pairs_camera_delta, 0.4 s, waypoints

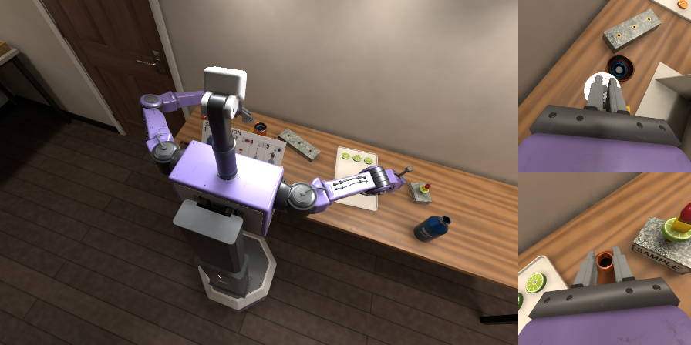R 737 18 1360, 63 -13 76, 62 68 -40, 31. L -58 -310 1411, 67 34 66, 8 85 -52, 12. Base. Camera 1204, 3 -53 -85

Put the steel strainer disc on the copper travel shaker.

R: position x=+0 y=+0 z=+0 rotation rx=-0.3 ry=+0.2 rz=-0.5 grip=-10 | L: position x=+6 y=-1 z=-5 rotation rx=+0.0 ry=+0.2 rz=+0.0 grip=-7 | base forward=+0 left=+0 turn_left=+0.0
